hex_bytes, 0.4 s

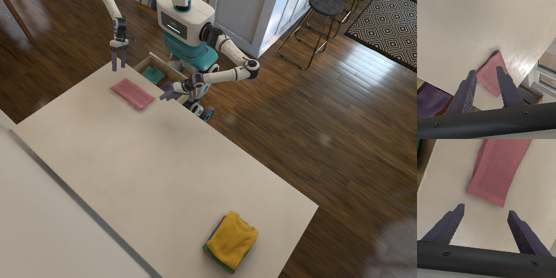R -456 1226 1142, -14 86 -49, -30 -50 -81, 86. L -151 1211 913, -71 70 4, -65 -64 -42, 40. Base. Camera 2128, 8 88 47, 100 -9 0

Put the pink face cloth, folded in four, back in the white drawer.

8B287F7C996C7E86075508A787E6B6919860A3FB07800800800
